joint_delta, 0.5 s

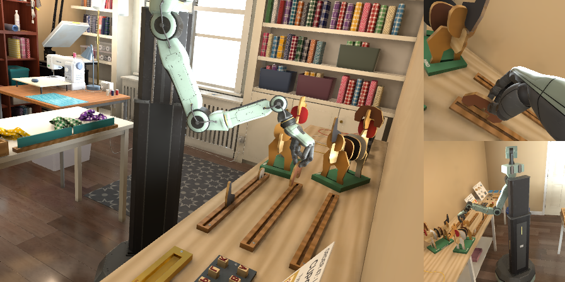R joints -73 20 96 -12 -81 18, 283 587 147, 0 1 -100, 60 80 1, 3, tips 19 44 148, 31 66 150, 8 66 150, -13 50 69. Torso joints 765. Base. Camera 1537 -10 632, -94 16 -31, 13 99 11

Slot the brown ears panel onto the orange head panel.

R475570580541354415497t503524491i498490496m499489494r500501498 B500500500
